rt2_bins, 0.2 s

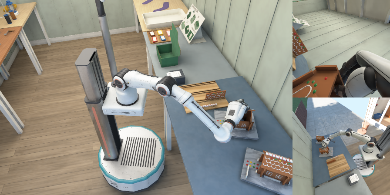R 838 -104 147, 67 56 -50, 0 67 74, 6, tips 21 49 176, 34 77 178, 9 77 177, -14 61 80, -31 59 72. Base. Camera 441 -1157 1218, -15 72 -68, 99 13 -8

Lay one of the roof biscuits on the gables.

0 128 127 129 128 128 128 237 128 126 128 128 130 128 128 130 128 128 128 128 128 128 128 128 128 128
